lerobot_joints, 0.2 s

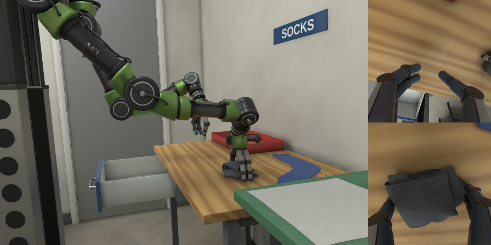R joints -6 36 48 40 -84 87, 659 -86 815, 0 0 -100, 8 -100 0, 126, tips 0 -75 145, 12 74 147, -12 74 146. L joints 2 14 100 38 -97 119, 564 167 924, 0 0 -100, 34 -94 0, 35, tips 0 26 145, 12 -26 147, -12 -25 146. Torso joints 656. Base. Camera 386 -1020 1131, 8 99 -13, 99 -9 -5
{"right_j1.pos": -6.4, "right_j2.pos": 35.9, "right_j3.pos": 47.6, "right_j4.pos": 40.1, "right_j5.pos": -84.0, "right_j6.pos": 87.0, "right_grip.pos": 100, "right_thumb_x.pos": 0.0, "right_thumb_y.pos": -75.3, "right_thumb_z.pos": 145.2, "right_index_x.pos": 11.5, "right_index_y.pos": 74.2, "right_index_z.pos": 146.6, "right_middle_x.pos": -11.5, "right_middle_y.pos": 74.2, "right_middle_z.pos": 146.5, "left_j1.pos": 1.6, "left_j2.pos": 14.2, "left_j3.pos": 99.8, "left_j4.pos": 38.1, "left_j5.pos": -97.2, "left_j6.pos": 119.1, "left_grip.pos": 28, "left_thumb_x.pos": 0.0, "left_thumb_y.pos": 26.5, "left_thumb_z.pos": 145.3, "left_index_x.pos": 11.5, "left_index_y.pos": -25.5, "left_index_z.pos": 146.7, "left_middle_x.pos": -11.5, "left_middle_y.pos": -25.3, "left_middle_z.pos": 146.4, "t1.pos": 656.3, "forward.pos": 0.0, "left.pos": 0.0, "turn_left.pos": 0.0}

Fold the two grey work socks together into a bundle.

{"right_j1.pos": -6.4, "right_j2.pos": 35.9, "right_j3.pos": 47.7, "right_j4.pos": 40.1, "right_j5.pos": -84.1, "right_j6.pos": 87.0, "right_grip.pos": 100, "right_thumb_x.pos": 0.0, "right_thumb_y.pos": -70.3, "right_thumb_z.pos": 145.2, "right_index_x.pos": 11.5, "right_index_y.pos": 71.2, "right_index_z.pos": 146.6, "right_middle_x.pos": -11.5, "right_middle_y.pos": 71.2, "right_middle_z.pos": 146.5, "left_j1.pos": 1.6, "left_j2.pos": 14.3, "left_j3.pos": 99.7, "left_j4.pos": 38.1, "left_j5.pos": -97.2, "left_j6.pos": 119.1, "left_grip.pos": 27, "left_thumb_x.pos": 0.0, "left_thumb_y.pos": 26.8, "left_thumb_z.pos": 145.5, "left_index_x.pos": 11.5, "left_index_y.pos": -25.5, "left_index_z.pos": 146.7, "left_middle_x.pos": -11.5, "left_middle_y.pos": -25.3, "left_middle_z.pos": 146.5, "t1.pos": 656.3, "forward.pos": 0.0, "left.pos": 0.0, "turn_left.pos": 0.0}
